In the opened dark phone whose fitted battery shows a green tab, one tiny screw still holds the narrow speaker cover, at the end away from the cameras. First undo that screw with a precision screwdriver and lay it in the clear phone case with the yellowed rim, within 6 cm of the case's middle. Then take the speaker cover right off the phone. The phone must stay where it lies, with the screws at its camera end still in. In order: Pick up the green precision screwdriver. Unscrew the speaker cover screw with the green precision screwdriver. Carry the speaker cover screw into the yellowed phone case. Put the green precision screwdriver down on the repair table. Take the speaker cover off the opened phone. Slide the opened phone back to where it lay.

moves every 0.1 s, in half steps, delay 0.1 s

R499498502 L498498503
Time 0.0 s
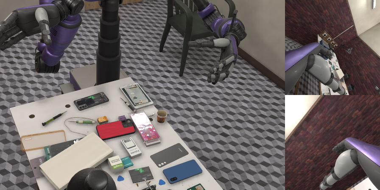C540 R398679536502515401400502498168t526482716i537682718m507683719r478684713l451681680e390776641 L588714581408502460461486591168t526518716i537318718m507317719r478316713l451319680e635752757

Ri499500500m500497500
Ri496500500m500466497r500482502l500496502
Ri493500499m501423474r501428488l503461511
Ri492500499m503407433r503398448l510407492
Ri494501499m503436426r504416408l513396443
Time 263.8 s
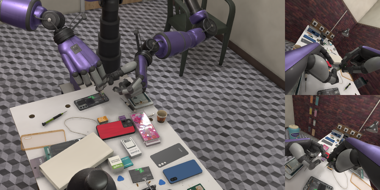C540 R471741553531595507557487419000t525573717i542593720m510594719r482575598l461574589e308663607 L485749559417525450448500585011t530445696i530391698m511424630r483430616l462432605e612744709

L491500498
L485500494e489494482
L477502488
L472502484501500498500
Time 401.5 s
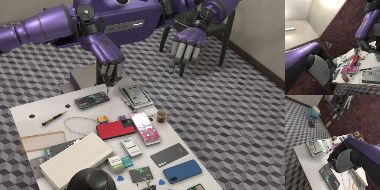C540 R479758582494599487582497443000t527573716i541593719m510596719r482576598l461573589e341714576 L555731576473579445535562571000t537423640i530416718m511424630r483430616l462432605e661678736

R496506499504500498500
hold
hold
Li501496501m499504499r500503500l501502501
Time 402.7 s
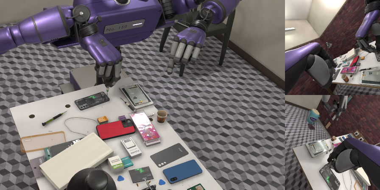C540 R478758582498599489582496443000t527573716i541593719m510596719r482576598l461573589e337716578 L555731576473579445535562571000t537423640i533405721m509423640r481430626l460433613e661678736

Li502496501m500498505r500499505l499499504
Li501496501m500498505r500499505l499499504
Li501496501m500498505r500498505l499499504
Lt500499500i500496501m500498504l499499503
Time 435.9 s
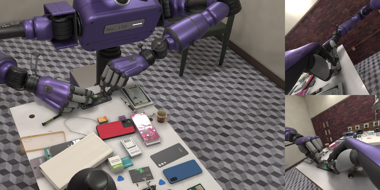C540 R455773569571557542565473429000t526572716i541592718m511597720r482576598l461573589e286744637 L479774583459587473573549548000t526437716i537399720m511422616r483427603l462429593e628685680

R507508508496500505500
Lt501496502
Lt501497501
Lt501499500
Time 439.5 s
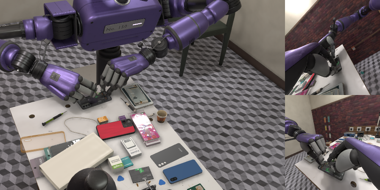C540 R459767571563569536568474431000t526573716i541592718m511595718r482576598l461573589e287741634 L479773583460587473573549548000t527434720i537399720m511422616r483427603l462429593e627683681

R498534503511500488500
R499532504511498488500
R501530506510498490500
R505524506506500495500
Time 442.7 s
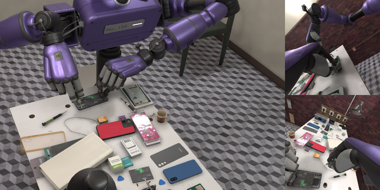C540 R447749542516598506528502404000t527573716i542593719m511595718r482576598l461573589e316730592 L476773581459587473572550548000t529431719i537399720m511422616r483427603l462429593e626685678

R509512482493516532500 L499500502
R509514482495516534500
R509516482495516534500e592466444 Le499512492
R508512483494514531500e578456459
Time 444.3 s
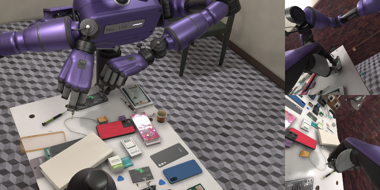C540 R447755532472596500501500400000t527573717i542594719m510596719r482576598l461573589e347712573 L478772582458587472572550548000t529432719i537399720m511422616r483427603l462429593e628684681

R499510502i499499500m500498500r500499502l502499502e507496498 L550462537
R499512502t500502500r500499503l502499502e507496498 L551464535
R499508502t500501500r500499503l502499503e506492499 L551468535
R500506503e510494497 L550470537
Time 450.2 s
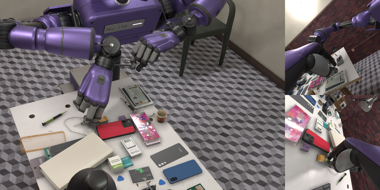C540 R463774533466594500500500400000t527573717i545603722m511591715r482574601l462572591e365694572 L515751607458587472572550548000t529432719i537399720m511422616r483427603l462429593e643659726

Rt500497500i500503500m500503500r501500500l499500500
Rt500496500i500504500m500504500
Rt500494500i499507500m500507501r501499501l500500501
Rt500490500i499507498m500510502r500496505l500500504
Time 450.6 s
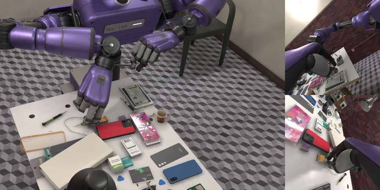C540 R463773533466594500500500400005t526569717i545606722m511595715r483574601l460572592e365694572 L515751607458587473572550548000t529432719i537399720m511422616r483427603l462429593e643659726

Ri497502497m500508503r500495506l502497508
Rt500494501i498497498r499499510l502498506
Ri498495499m501502502r499500508l501500503
Ri499494499m501503502r499501506l501500503
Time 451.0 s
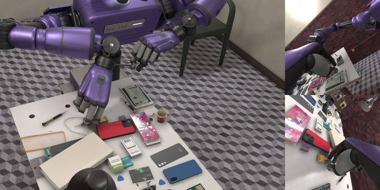C540 R463773533466594500500500400020t526560718i542609720m510603717r483570610l462570599e365694572 L515751607458587472572550548000t529432719i537399720m511422616r483427603l462429593e643659726

Ri499495499m501504503r500500504
Ri499495499l501500503
Ri499495499m500505504l501499502
Ri499494499m500506504l501499502
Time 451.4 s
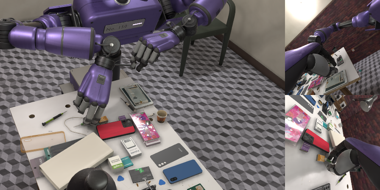C540 R463773533466594500500500400019t526559718i542607720m511602718r483570615l462570602e365694572 L515751607458587472572550548000t529432719i537399720m511422616r483427603l462429593e643659726

Rm500507504
Rm501508503
Rm501509503
Ri499497499
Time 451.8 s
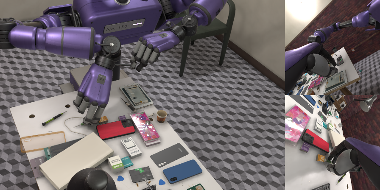C540 R463773533466594500500500400018t526559718i541604720m511603719r483570616l463569604e365693572 L515751607458587472572550548000t529432719i537399720m511422616r483427603l462429593e643659726

Ri499497499m501508503
Ri500501500m500500499
Ri501503500m499496498
Rm499495498
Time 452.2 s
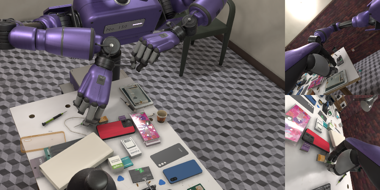C540 R463774533466594500500500400020t526559718i541603719m511608720r483570616l463569604e365694572 L515751607458587472572550548000t529432719i537399720m511422616r483427603l462429593e643659726

hold
R499498502
R498496503500496497500
R498496503500492493500
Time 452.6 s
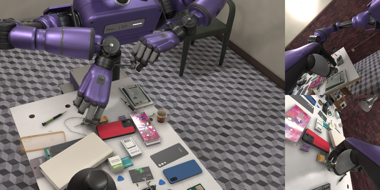C540 R463773533467594499501500400020t526559718i542604719m511605720r483570616l463569604e363694572 L515751607458587473572550548000t529432719i537399720m511422616r483427603l462429593e643659726

R494498501502486487500
R493498500505482484500
R492498501504482481500
R493498500504482481500
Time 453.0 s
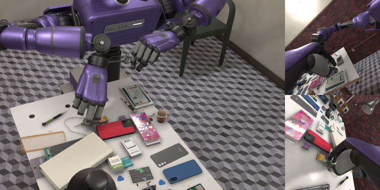C540 R462773533475597498512502401020t526559718i542604719m511605720r483570616l463569604e355698574 L515751607458587472572550548000t529432719i537399720m511422616r483427603l462429593e643659726

R491498498504480481500
R492500501506480479500
R492502501506482479500
R492504501506482479500e445542524
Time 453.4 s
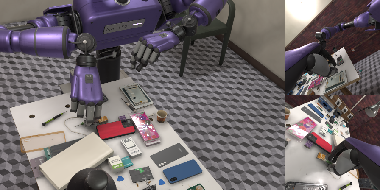C540 R462774533488599499528502404020t526559718i542604719m511605720r483570616l463569604e339707579 L515751607458587472572550548000t529432719i537399720m511422616r483427603l462429593e643660726

R493502500504482481500
R493500500503484482500
R494500501502488484500l500500501
R496502499501492488500
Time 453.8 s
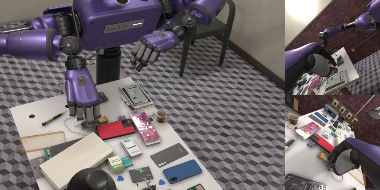C540 R462775533500600502541501409020t526559718i542604719m511605720r483570616l463569604e327715586 L515751607458587472572550548000t529432719i537399720m511422616r483427603l462429593e643659726

R497500500500496493500
hold
hold
R499498502t500503500m500498500
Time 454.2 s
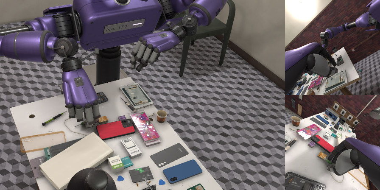C540 R462775532505600502544500410020t526559718i542604719m511605720r483570616l462569604e323718588 L515751607458587472572550548000t529432719i537399720m511422616r483427603l462429593e643659726

Rt500506500i500496501m500494500
Rt500506500
Rt500506500i500495500m500494500
Rt500501499i500493499m500499499
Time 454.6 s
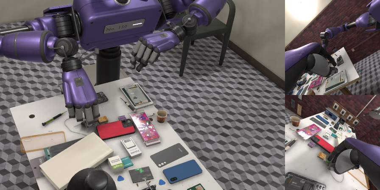C540 R462775532505600502544500410010t526564718i542600720m511600720r483570616l462569604e322719588 L515751607458587472572550548000t529432719i537399720m511422616r483427603l462429593e643659726

Rt500500499i500493499
Rt500505499i499499500m500497499l501500500
Rt501509498i499499499m500495499r500501497l501500497
Rt501512497i499498498m500494498r500500495l501501495
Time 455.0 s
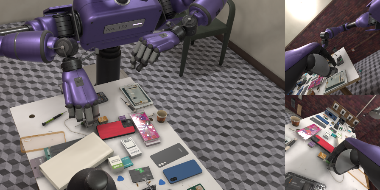C540 R462775532504600502544500410009t526563718i542598720m511599720r483570616l463569604e323719588 L515751607458587473572550548000t529432719i537399720m511422616r483427603l462429593e643659726

Rr500500495
Rr500500495l501501496
Rr500501495l501501496
Ri499496499r500501495l501501496
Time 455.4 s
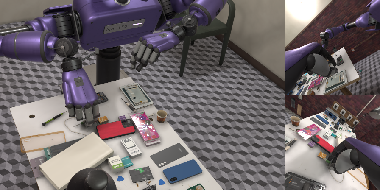C540 R462775532504600502544500410008t526565718i542599719m511599719r483570609l463570598e323718588 L515751607458587473572550548000t529432719i537399720m511422616r483427603l462429593e643659726

Rr500501495l500501496
Rr499501495l500501496
hold
Rr499501496l500501496
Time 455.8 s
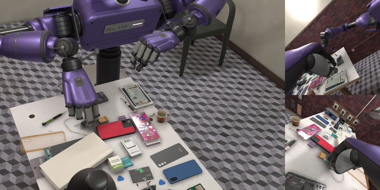C540 R462775532504600502544500410008t526565718i542599719m511599719r483571603l462572593e323718588 L515751607458587473572550548000t529432719i537399720m511422616r483427603l462429593e643659726

hold
Rr500502497l500501497
hold
Rr500503499
hold
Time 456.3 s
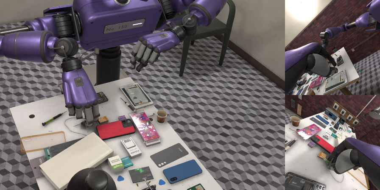C540 R462775532504600502544500410008t526565718i542599719m511599719r483574598l461573589e323718588 L515751607458587473572550548000t529432719i537399720m511422616r483427603l462429593e643659726

R499496502
R499492502
R494490501500510500500
R488492499500520500500
R487496498500526500500
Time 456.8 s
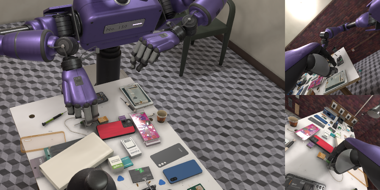C540 R460774532505600502537500407008t527565718i542599719m511599719r483575598l461573589e323718588 L515751607458587473572550548000t529432719i537399720m511422616r483427603l462429593e643659726

R485498496500526500500
R487500498502526501500e530482480
R487500498500526503500e534478478
R490502497500524503500e534480478
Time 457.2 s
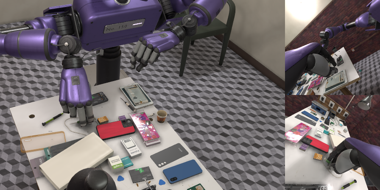C540 R458774531507600501519500402008t527565718i542599719m511599719r483575598l461573589e324716587 L515751607458587473572550548000t529432719i537399720m511422616r483427603l462429593e643659726

R491504498500520503500
R494504498500516503500
R494502501500512503500
R496500502500508503500
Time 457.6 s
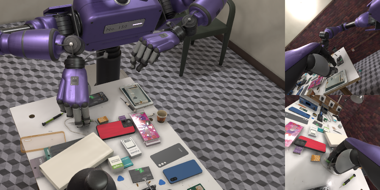C540 R456775530506600500503500400008t527565718i542599720m511599719r483575598l461573589e328714585 L515751607458587473572550548000t529432719i537399720m511422616r483427603l462429593e643659726

hold
hold
hold
R499500502t500506498i499497499m500497499
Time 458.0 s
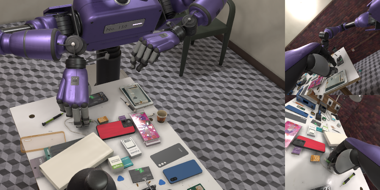C540 R456776530505600500502500400008t527565718i542599720m511599719r483575598l461573589e329713585 L515751607458587473572550548000t529432719i537399720m511422616r483427603l462429593e643659726

Rt500501500i500499500m500499500
Rt500499500i500501500m500501500
Rt500498500i500503500m500503500
Rt500497500i500504500m500504500
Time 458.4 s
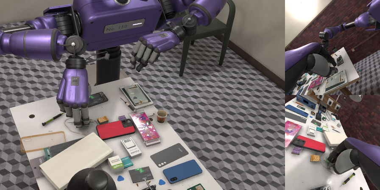C540 R456776530505600500502500400011t527563718i541600720m511600719r483575598l461573589e329713585 L515751607458587472572550548000t529432719i537399720m511422616r483427603l462429593e643659726

Rt500496500i500504500m500505500
hold
Rm500503501
Rr501500500l499500500
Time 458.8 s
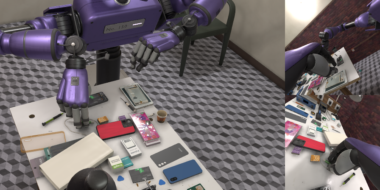C540 R456776530505600500502500400019t526559718i542604720m511604719r483575598l461573589e329713585 L515751607458587473572550548000t529432719i537399720m511422616r483427603l462429593e643659726

hold
R499486502m500502500
R499470502
R499452504500498500500m500500499r500497504l502497504
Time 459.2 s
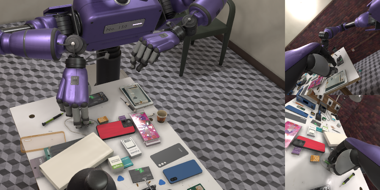C540 R456773530505600500502500400020t526559718i542604720m511606719r484575598l460573589e329713585 L515751607458587473572550548000t529432719i537399720m511422616r483427603l462429593e643659726

R497442508500492500500m500499500r500497511l501498504
R492442514500484500500t500501500r499498510l502497510
R488446519500478500500r499499505l501499506e489494512
R488452523500478500500m500499500r499499504
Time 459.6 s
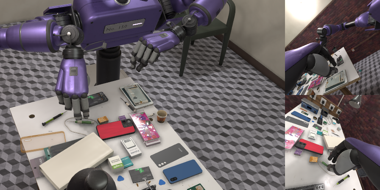C540 R455763532505600501510500401019t526560718i542604720m511605719r483571609l462569597e327711586 L515751607458587473572550548000t529432719i537399720m511422616r483427603l462429593e643659726

R489458522500478500500r499500504l501500503
R490468517501482498500r500500504
R493476512501486498500r500500504l500500503
R497486508l500500503
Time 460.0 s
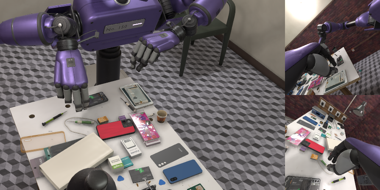C540 R452754536505600501527500404018t527560718i542604720m511604719r483571614l462569601e321712591 L515751607458587473572550548000t529432719i537399720m511422616r483427603l462429593e643659726

R498494503
Rr500500501l501499502
hold
Ri500501500
Rt525510498i503523503m500510504r500499502
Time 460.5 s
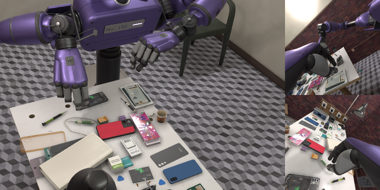C540 R452754537505600502527500404018t527560718i542604720m511604719r483571616l463568604e321712591 L515751607458587473572550548000t529432719i537399720m511422616r483427603l462429593e643659726

Rt566536484i506576497m501538510r499500529l501497508
Rt582566459i505611475m500610497r493547584l494512550
Rt557585435i502605456m497629473r484637579l479574577
Rt504587426i499566457m495612448r489669523l461632541
